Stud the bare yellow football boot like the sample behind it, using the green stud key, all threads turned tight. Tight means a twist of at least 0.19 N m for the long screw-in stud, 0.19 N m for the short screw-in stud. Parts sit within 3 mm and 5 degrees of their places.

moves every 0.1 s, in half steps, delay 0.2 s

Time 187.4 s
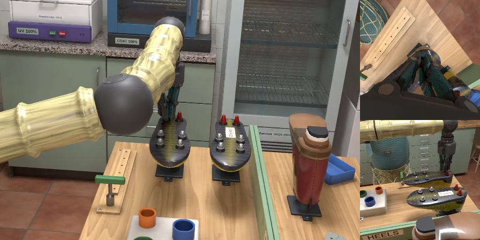C524 R497646600500600500595500532009e476592481

R500498500500602500500
R500498500500604500500e488466502
R500498500500602500500
R500498500500602500500e487468504
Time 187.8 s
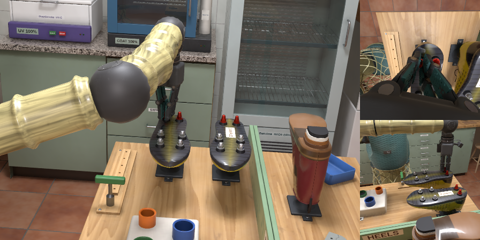C524 R497646600500600500590500456009e474586482

R500498500500604500500
R500498500502606499500e483464506
R500498500500606500500
R500498500500608500500e480460509
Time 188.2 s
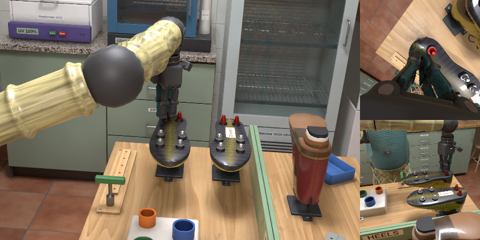C524 R497646600500600500532500405009e471578483

R500498500500606500500
R500498500500606500500e479460511
R500498500500608500500
R500498500502590499500e477464512
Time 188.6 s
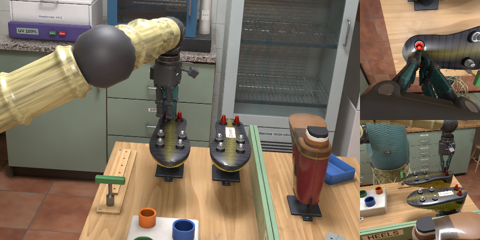C524 R497646600500600500453500412009e467570485

R500498500500552500500
R500498500500522500508
hold
R500498500
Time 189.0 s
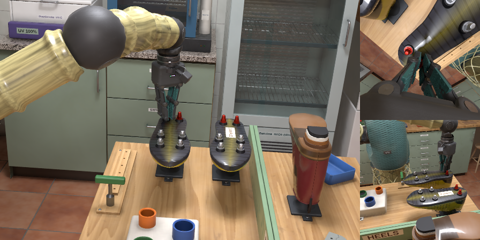C524 R497646600500600500410500457009e463563487

hold
hold
hold
hold
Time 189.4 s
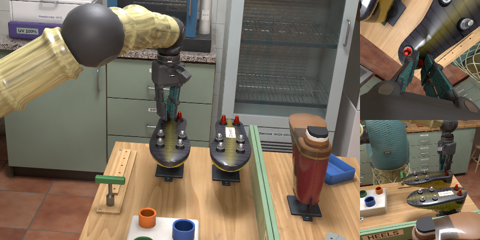C524 R497646600500600500409500459017e462562487

hold
R500502500
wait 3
R498480501
R497462499500498500521e494486496
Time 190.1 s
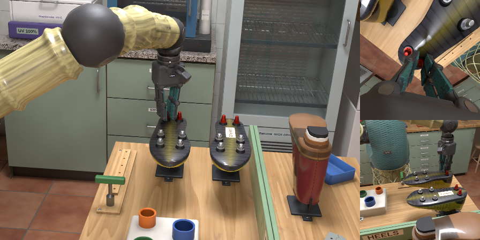C524 R497646600500600500409500459017e462562487

R496450493500492500500e494484487
R492450482500484500500e494484475
R475464456500474500500e495484447
R459482429500466500500e496484419
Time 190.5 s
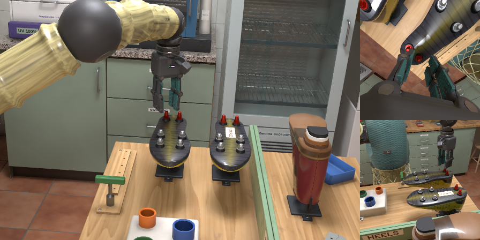C524 R496638599500600500411500455037e461560486

R452494415500462500500e498490406
R452498413500462500500e497494404
R452500413498462501500e494498407
R450500414498464501500e492502408
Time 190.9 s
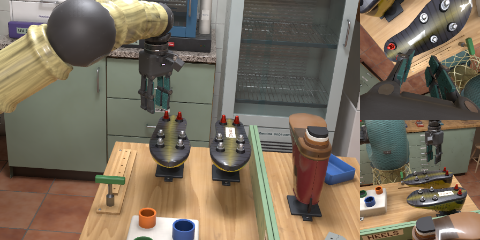C524 R487634583501600501425501434038e460556470

R450500414498464501500e490506408
R452500413499462503500e488508409
R450500414499462503500e486512408
R450504415498462501500e484516410
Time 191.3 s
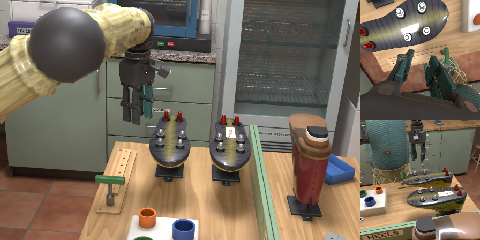C524 R477634564501600501446501416038e458556449

R454522420498462501500e487524418
R459540427498464501500e495534428
R473562450498466501500e507542453
R485578475499468503500e521546480
